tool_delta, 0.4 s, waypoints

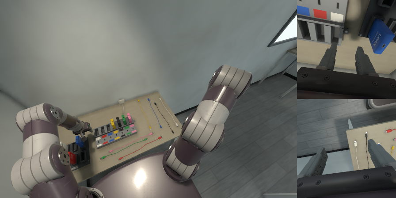R 342 649 390, 0 100 0, -92 0 -39, 94. L -457 779 358, -9 97 22, -92 0 -40, 44. Base. Camera 915, 0 75 66, 100 0 0

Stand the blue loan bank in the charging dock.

R500501500500500500500 L514582502500500501500 B500500500
